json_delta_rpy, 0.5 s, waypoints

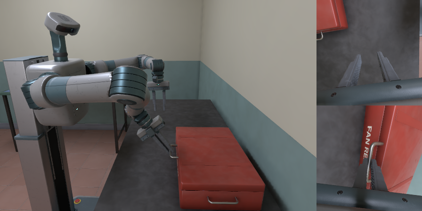R 581 -126 105, 62 0 -79, 79 2 62, 10. L 517 219 192, 5 -7 -100, -100 -1 -5, 44. Base. Camera 584 -1028 625, -6 95 -31, 100 6 -1

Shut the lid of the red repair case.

{"right": {"position": {"x": -0.6, "y": 0.3, "z": -0.3}, "rotation": {"roll": 0.5, "pitch": 0.2, "yaw": 0.1}, "grip": 0.20}, "left": {"position": {"x": -0.2, "y": -0.2, "z": 0.1}}, "base": {"forward": 0.0, "left": -0.1, "turn_left": 0.0}}
